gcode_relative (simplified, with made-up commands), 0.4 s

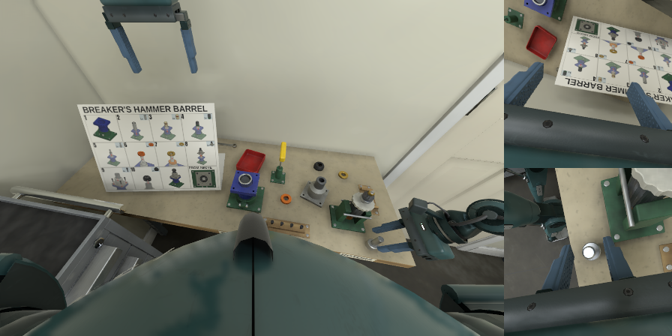R 262 -351 59, 9 48 -87, 99 -17 0, 40. L 499 185 407, 0 0 -100, 0 100 0, 110. Base. Head 0 50. Camera 106 0 544, 64 0 -77, 0 -100 0

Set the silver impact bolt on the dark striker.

T1 G91 G1 X0.0 Y0.0 Z-3.1
